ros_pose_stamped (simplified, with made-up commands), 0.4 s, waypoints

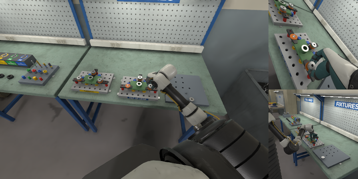R 453 -402 952, -1 1 -100, 99 -10 -1, 24, tips 14 27 124, 23 67 125, 6 66 125, -10 40 58, -21 40 53. Base. Head -30 50. Camera 58 -45 1535, 56 -32 -77, -50 -87 0
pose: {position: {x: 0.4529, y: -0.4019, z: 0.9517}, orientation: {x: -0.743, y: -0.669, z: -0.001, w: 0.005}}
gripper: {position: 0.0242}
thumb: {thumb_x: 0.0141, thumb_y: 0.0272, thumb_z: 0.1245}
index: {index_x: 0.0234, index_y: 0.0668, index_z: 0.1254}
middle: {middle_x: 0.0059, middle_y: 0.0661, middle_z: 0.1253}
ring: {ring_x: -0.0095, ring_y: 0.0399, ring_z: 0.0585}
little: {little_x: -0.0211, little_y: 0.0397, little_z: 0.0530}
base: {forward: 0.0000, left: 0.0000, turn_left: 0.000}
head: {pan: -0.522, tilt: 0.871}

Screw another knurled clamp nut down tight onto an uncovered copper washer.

pose: {position: {x: 0.4531, y: -0.4004, z: 0.9515}, orientation: {x: -0.960, y: -0.280, z: 0.001, w: 0.000}}
gripper: {position: 0.0097}
thumb: {thumb_x: 0.0176, thumb_y: 0.0437, thumb_z: 0.1202}
index: {index_x: 0.0220, index_y: 0.0562, index_z: 0.1225}
middle: {middle_x: 0.0054, middle_y: 0.0570, middle_z: 0.1224}
ring: {ring_x: -0.0105, ring_y: 0.0414, ring_z: 0.0569}
little: {little_x: -0.0209, little_y: 0.0404, little_z: 0.0521}
